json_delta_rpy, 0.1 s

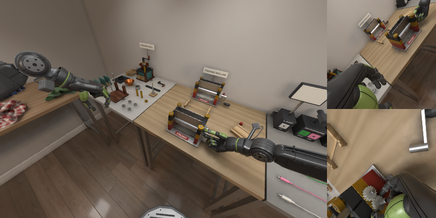R 459 -175 77, 48 88 -1, 22 -13 -97, 23, tips 15 20 124, 15 74 125, 6 44 73, -10 40 65, -22 40 57. L 452 308 232, 0 0 -100, -64 77 0, 36, tips 15 -21 125, 24 -72 125, 6 -73 126, -10 -41 66, -21 -39 60. Base. Camera 105 7 549, 74 6 -67, 8 -100 0

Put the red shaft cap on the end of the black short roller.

{"right": {"position": {"x": -2.6, "y": -4.1, "z": 0.0}, "middle": {"middle_x": 0.0, "middle_y": 0.5, "middle_z": 1.2}}}
